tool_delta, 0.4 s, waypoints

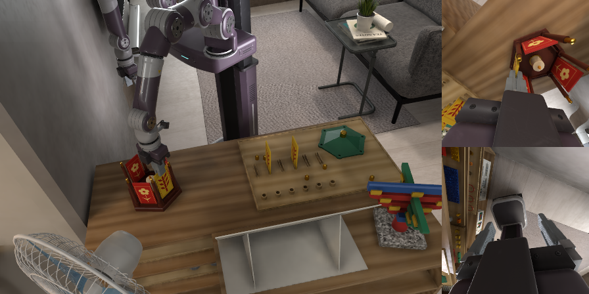R -466 826 1260, -1 100 0, -64 -1 77, 94. L -288 833 760, 1 100 0, -82 0 58, 3. Base. Camera 996, -7 70 71, 100 10 0

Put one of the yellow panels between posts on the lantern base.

R500499500500500500500 L501500512500500499497 B501500500
